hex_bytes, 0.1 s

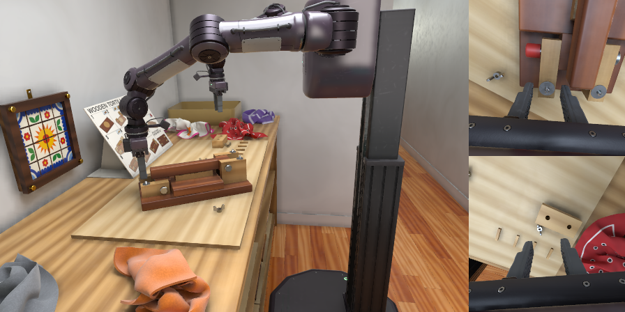R -82 270 1457, 0 100 0, -32 0 95, 38. L -304 373 967, 0 100 0, 31 0 -95, 38. Base. Camera 1279, -1 32 95, 100 4 0

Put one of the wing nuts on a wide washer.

800800800800800800A68803809781800800800A68800800800
